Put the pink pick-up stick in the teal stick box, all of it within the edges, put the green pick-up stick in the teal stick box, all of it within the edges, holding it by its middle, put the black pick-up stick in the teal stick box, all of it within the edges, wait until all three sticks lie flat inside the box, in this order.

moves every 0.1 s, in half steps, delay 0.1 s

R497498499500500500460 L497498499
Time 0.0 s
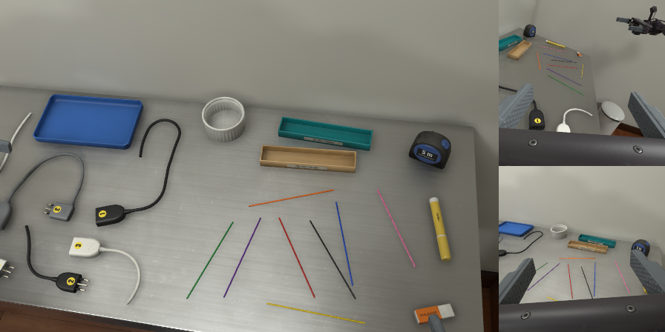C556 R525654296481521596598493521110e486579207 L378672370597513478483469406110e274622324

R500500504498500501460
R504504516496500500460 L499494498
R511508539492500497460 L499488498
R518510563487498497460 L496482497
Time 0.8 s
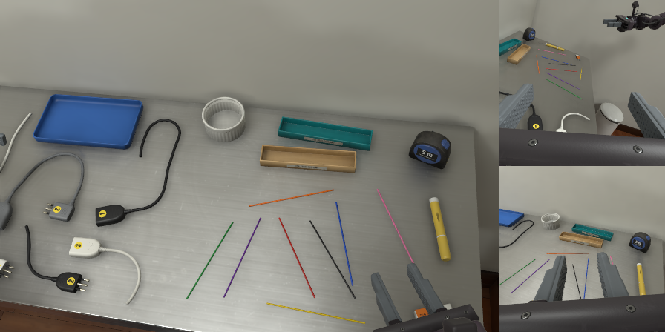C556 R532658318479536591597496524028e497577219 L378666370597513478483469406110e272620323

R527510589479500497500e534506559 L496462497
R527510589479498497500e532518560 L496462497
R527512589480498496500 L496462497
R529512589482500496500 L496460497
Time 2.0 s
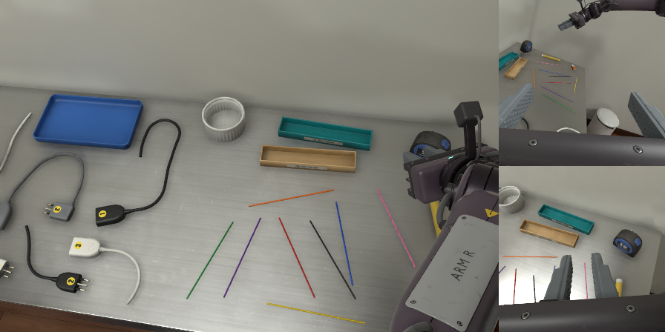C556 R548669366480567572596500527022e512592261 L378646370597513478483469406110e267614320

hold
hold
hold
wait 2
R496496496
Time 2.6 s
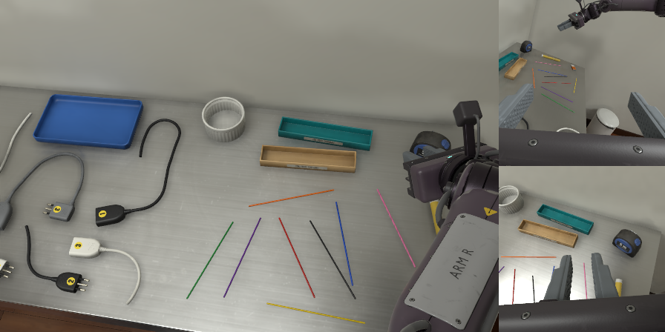C556 R548669366480567572596500527022e512592262 L378646370597513478483469406110e267614320

L496498496
hold
hold
L499498498
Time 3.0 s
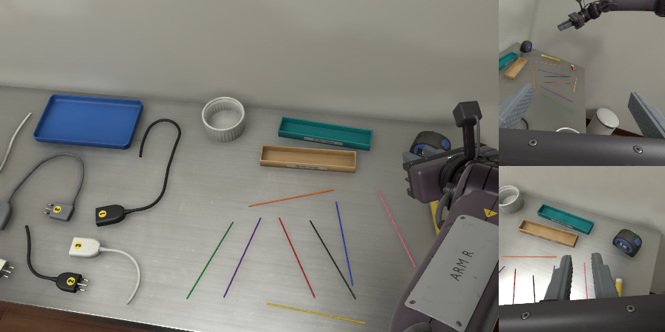C556 R548669366480567572596500527022e512592261 L378646369597513478483469406110e267614320

R497500499 L499502498
R496508497e499512507 L497510499e504514503
R496520497e501524506 L496520497e504526503
R497528499e501534506 L496530497e502534504
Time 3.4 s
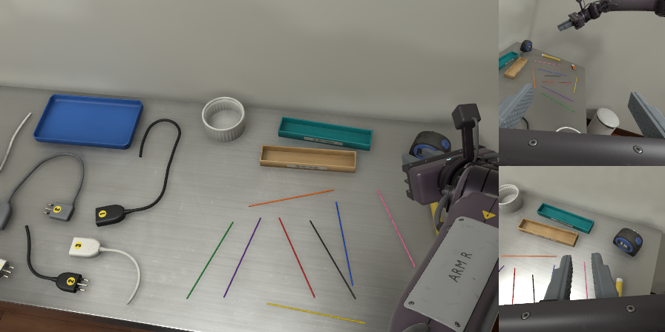C556 R548670366480567572596500527022e512593262 L378647369597513478483469406110e267615320

R497538499e499540507 L497540499e503540505
R498546496e500546509 L497548499e504544504
R498542496e499542507 L499542498e504542504
R496536497e501540506 L498536496e502540504
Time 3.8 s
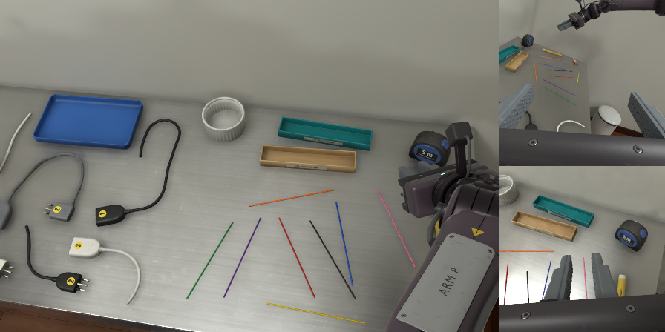C556 R548679366480567572596500527022e512601262 L378656369597513478483469406110e267623320

R497536499e499542507 L496540497e502542504
R498540496e499544507 L496542497e504542503
R497532499e500540504 L497534499e502538504
R496536497e501542506 L497536499e502540504
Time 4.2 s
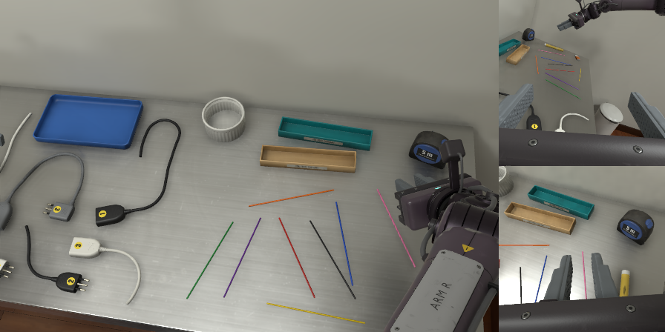C556 R548689366480567572596500527022e512610262 L378667369597513478483469406110e267632320

R497536499e501542506 L496538497e504542503
R498536496e499538507 L498536496e504540503
R499530498e501536506 L499534498e502536504
R496534497e500540504 L497536499e502538504
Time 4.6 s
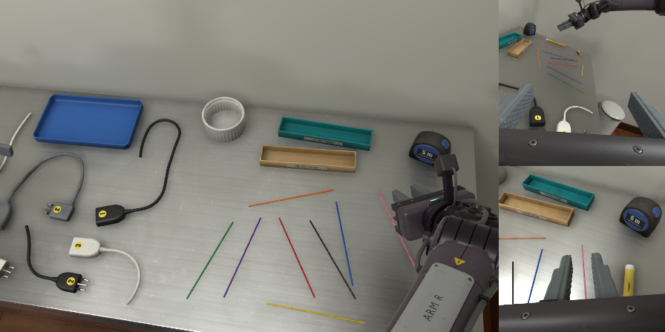C556 R548698366480567572596500527022e512618262 L378675369597513478483469406110e267641320

R496534497e500542504 L497534499e502540504
R498534496e501540506 L497534499e502540504
R499536498e499542507 L497538499e502540504
R497538499e499542507 L496540497e502542504
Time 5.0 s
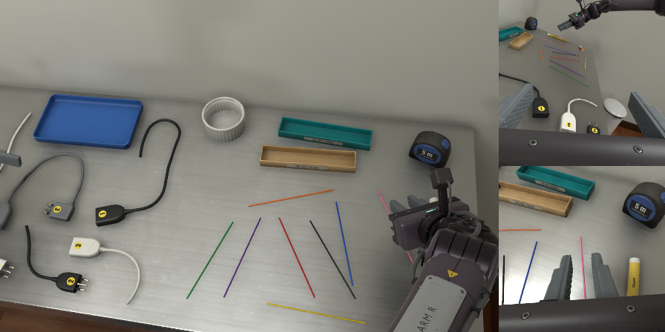C556 R548705366480567572596500527022e512627262 L378682369597513478483469406110e267649320

R497538499e499542507 L498538496e502542504
R497536499e500542504 L499538498e502542504
R496534497e500544504 L497536499e502542504
R497526499e499540503 L496530497e501538502
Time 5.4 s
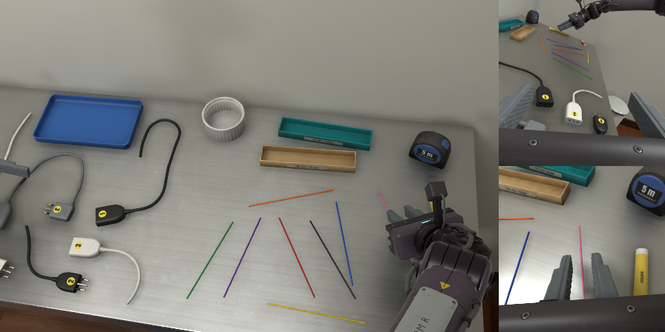C556 R548714366480567572596500527022e512636262 L378691369597513478483469406110e267658320

R498518496e499530503 L498518496e501530502
R499506498 L499508498e501516502
hold
hold
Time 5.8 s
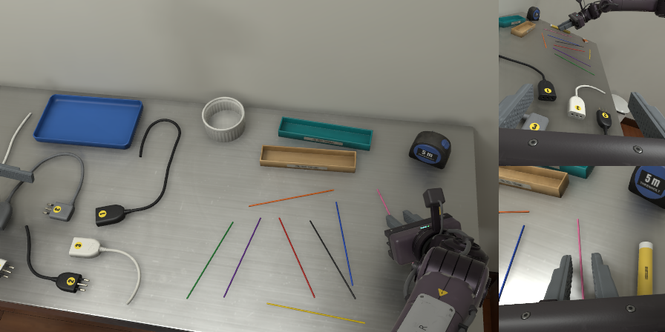C556 R548719366480567572596500527022e512642261 L378696369597513478483469406110e267664320

R497498499
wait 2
R495502498500498500500
R493506499
R495508498
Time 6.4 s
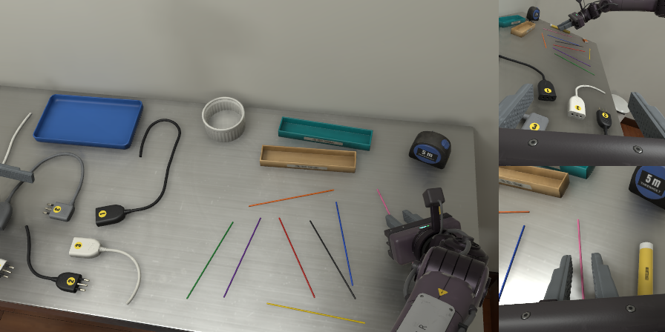C556 R548719366480567572596500527022e512642262 L378696369597513478483469406110e267664320

R496510497
R496510497
R497508499
R499508498
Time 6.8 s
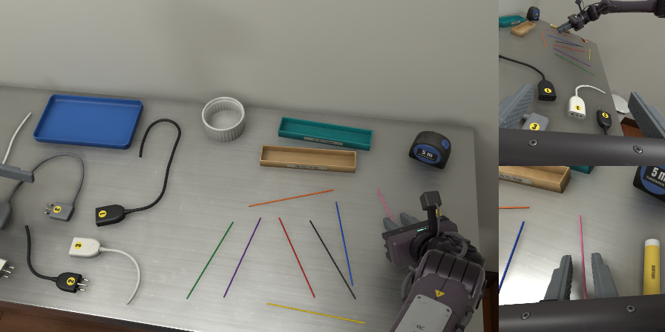C556 R547722366479567571596500528022e512643262 L378696369597513478483469406110e267664320

R499510498
R497510499
R497510499
R497498499500500500500
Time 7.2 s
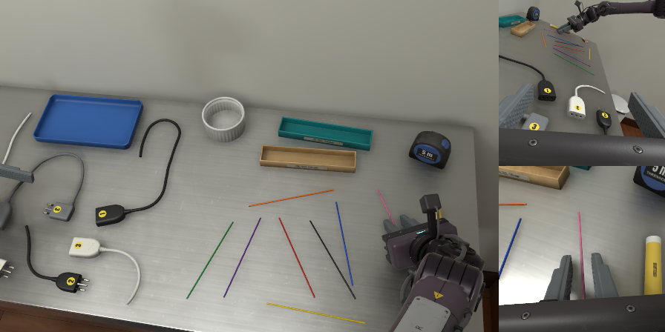C556 R547723366479567572596500528022e512644263 L378696369597513478483469406110e267664320

hold
hold
hold
hold
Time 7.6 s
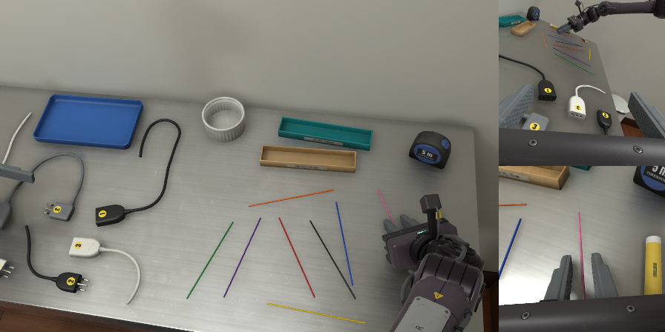C556 R547723366479567572596500528022e512644263 L378696369597513478483469406110e267664320

hold
R497498499499500498478
hold
R496500497
hold
